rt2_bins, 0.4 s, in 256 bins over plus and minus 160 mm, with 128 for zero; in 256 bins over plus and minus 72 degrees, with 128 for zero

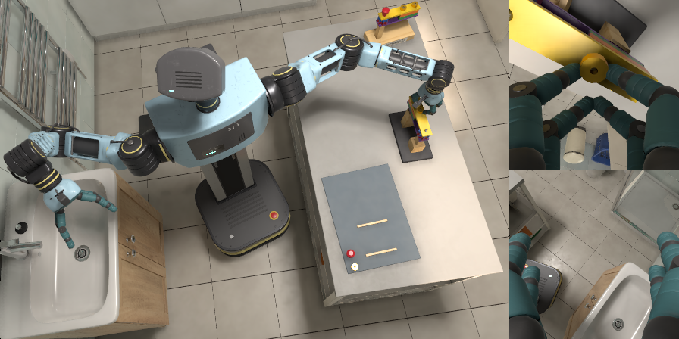R 219 -406 1357, 66 16 -73, 34 -93 10, 112, tips 19 -66 131, 19 66 131, -19 66 131, -19 -66 131. L 199 734 969, -1 8 -100, -97 -24 -1, 18, tips 18 17 130, 19 -18 131, -19 -6 130, -19 5 130. Base. Camera 668 -75 2379, -35 10 -93, 44 90 -7

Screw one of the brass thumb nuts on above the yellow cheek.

0 128 128 128 128 128 128 0 128 128 128 128 128 128 128 128 128 128 128 128 139 124 127 128 128 43 248 128 128 128 128 128 128 128 128 128 128 128 128 128 128 128
